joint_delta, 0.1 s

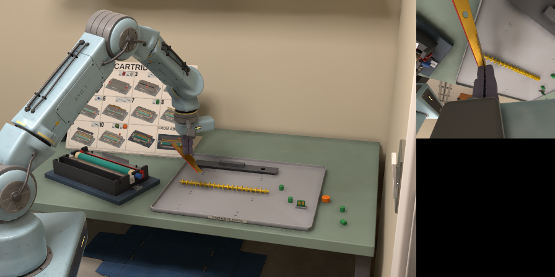R joints -45 46 8 86 -23 57 -70, 437 449 883, 0 1 -100, 94 34 0, 1. Torso joints 491. Base. Camera 447 -1078 1529, 3 93 -37, 100 -4 -2

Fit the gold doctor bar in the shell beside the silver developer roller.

R452474459545547471675499 B500500500
